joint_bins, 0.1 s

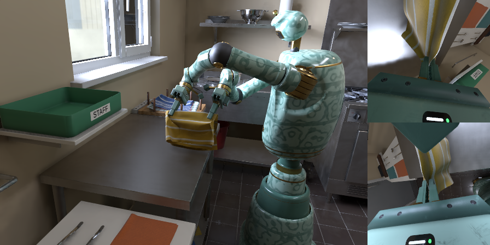R joints 61 -9 -63 101 71 -104 125, 395 206 1043, 28 58 -76, 0 -79 -61, 4. L joints 118 15 -126 86 116 -107 -84, 572 208 1041, 28 58 -77, -1 80 60, 3. Torso joints 344. Base. Camera 240 1309 1413, 23 -91 -34, -97 -25 3

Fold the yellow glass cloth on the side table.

125 129 127 130 122 132 128 5 127 126 126 128 129 126 129 1 128 128 128 128
